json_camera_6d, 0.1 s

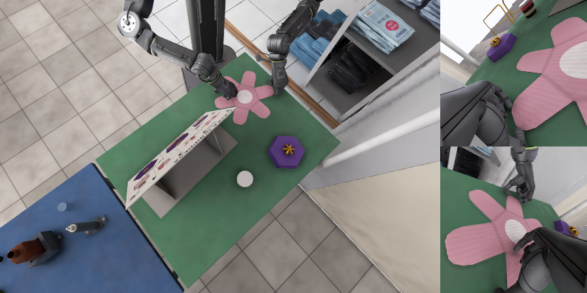R 26 -229 948, -6 28 96, 97 23 -1, 42, tips 13 0 101, 13 73 102, 6 36 63, -8 34 55, -18 33 50. L 238 -255 975, -2 30 96, -30 -91 28, 21, tips 13 -15 91, 14 -61 91, 5 -37 62, -8 -34 55, -18 -33 50. Base. Camera 1652, 2 -29 -96
{"right": {"position": [0.026, -0.229, 0.948], "rotation": [0.222, -0.931, 0.290, 0.973, 0.228, -0.011], "gripper": 0.042, "thumb": [0.013, 0.000, 0.101], "index": [0.013, 0.073, 0.102], "middle": [0.006, 0.036, 0.063], "ring": [-0.008, 0.034, 0.055], "little": [-0.018, 0.033, 0.050]}, "left": {"position": [0.238, -0.255, 0.975], "rotation": [-0.955, 0.278, -0.107, -0.297, -0.914, 0.276], "gripper": 0.021, "thumb": [0.013, -0.015, 0.091], "index": [0.014, -0.061, 0.091], "middle": [0.005, -0.037, 0.062], "ring": [-0.008, -0.034, 0.055], "little": [-0.018, -0.033, 0.050]}, "base": [0.000, 0.000, 0.000]}

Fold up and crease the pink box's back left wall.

{"right": {"position": [0.025, -0.225, 0.956], "rotation": [0.226, -0.930, 0.290, 0.971, 0.239, 0.010], "gripper": 0.050, "thumb": [0.012, 0.000, 0.101], "index": [0.011, 0.090, 0.100], "middle": [0.006, 0.036, 0.063], "ring": [-0.008, 0.034, 0.055], "little": [-0.018, 0.033, 0.049]}, "left": {"position": [0.238, -0.255, 0.974], "rotation": [-0.955, 0.277, -0.108, -0.297, -0.915, 0.272], "gripper": 0.019, "thumb": [0.013, -0.016, 0.090], "index": [0.014, -0.059, 0.091], "middle": [0.005, -0.037, 0.060], "ring": [-0.008, -0.034, 0.053], "little": [-0.018, -0.033, 0.048]}, "base": [0.000, 0.000, 0.000]}
